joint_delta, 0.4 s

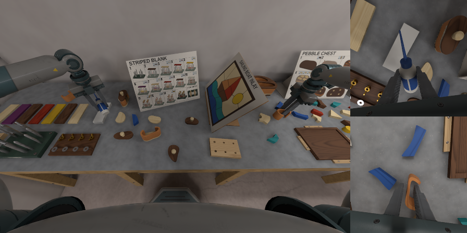R joints 100 65 -122 65 -76 71 97, 601 -668 34, 0 0 -100, -98 18 0, 26. L joints 89 62 -92 103 -91 88 78, 580 410 98, 0 0 -100, 61 -79 0, 37. Torso joints 741. Base. Head 0 52. Camera 131 -1 580, 62 0 -79, 0 -100 0

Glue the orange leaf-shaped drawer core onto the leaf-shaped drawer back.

R499499500498501501498474 L500500500500500500500490 B500500500
